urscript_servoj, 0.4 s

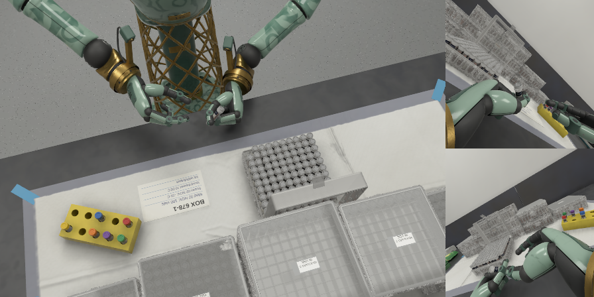R joints 139 34 28 115 -28 28 55, 495 -54 86, 30 91 -28, 95 -31 0, 15, tips 13 20 104, 13 58 105, 6 37 62. L joints 97 31 62 104 -30 43 39, 512 -25 45, 30 -95 0, -95 -30 0, 0, tips 33 -56 90, 19 -38 46, 5 -36 42. Torso joints 573. Camera 891 -72 705, -43 10 -90, 26 97 -2
servoj([2.4323, 0.5938, 0.4908, 2.0135, -0.4809, 0.4885, 0.9533]) # right
rq_move(207) # right
set_thumb([0.013, 0.020, 0.104]) # right
set_index([0.013, 0.058, 0.105]) # right
set_middle([0.006, 0.037, 0.062]) # right
servoj([1.6990, 0.5415, 1.0789, 1.8069, -0.5291, 0.7450, 0.6732]) # left
rq_move(255) # left
set_thumb([0.033, -0.056, 0.090]) # left
set_index([0.019, -0.038, 0.046]) # left
set_middle([0.005, -0.036, 0.042]) # left
set_torso([0.573])

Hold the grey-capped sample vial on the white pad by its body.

servoj([2.4398, 0.6794, 0.4835, 2.0161, -0.5477, 0.4353, 0.9511]) # right
set_thumb([0.013, 0.020, 0.105]) # right
servoj([1.8875, 0.4769, 0.9451, 1.8377, -0.2877, 0.6658, 0.5082]) # left
set_thumb([0.029, -0.072, 0.077]) # left
set_index([0.019, -0.038, 0.044]) # left
set_middle([0.005, -0.037, 0.041]) # left
